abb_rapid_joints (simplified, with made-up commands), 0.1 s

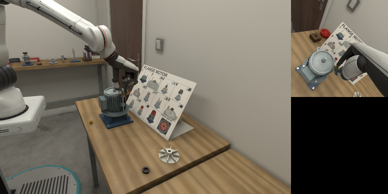R joints 25 11 106 28 55 -95, 611 -119 196, 1 1 -100, 86 50 1, 3, tips 21 49 177, 23 81 179, 9 63 99, -14 58 88, -31 58 79. Torso joints 504. Base. Camera 459 -889 512, 30 86 -41, 95 -32 3
MoveAbsJ [24.9,11.4,106.4,28.3,55.3,-95.5], v10, fine, tool0;
g_MoveTo 2.6;
Set_thumb [20.7,48.5,176.9];
Set_index [22.7,81.5,178.8];
Set_middle [8.9,63.5,99.3];
Set_ring [-13.7,58.0,88.4];
Set_little [-30.5,58.0,79.2];
Set_torso [503.9];
Set_base [0.0,0.0,0.0];

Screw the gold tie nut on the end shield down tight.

MoveAbsJ [24.9,11.3,106.5,28.3,55.3,-95.3], v20, fine, tool0;
g_MoveTo 8.6;
Set_thumb [21.4,44.5,176.9];
Set_index [23.2,85.5,178.7];
Set_middle [8.9,63.3,98.9];
Set_ring [-13.7,58.0,88.2];
Set_little [-30.0,58.1,78.8];
Set_base [-0.2,0.0,0.0];
